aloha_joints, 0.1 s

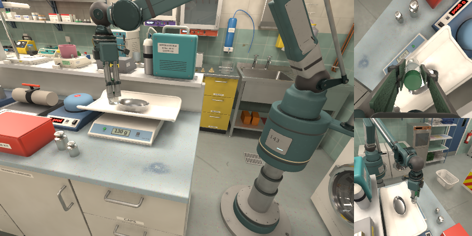R joints 29 40 113 1 89 -29, 896 -483 1136, 2 0 -100, 0 -100 0, 47. Torso joints 253. Camera 1067 300 1420, -50 -71 -49, -83 56 4
[0.511, 0.702, 1.973, 0.010, 1.554, -0.512, 0.29, 0.253]

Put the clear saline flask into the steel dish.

[0.554, 0.661, 2.003, 0.000, 1.568, -0.553, 0.27, 0.253]
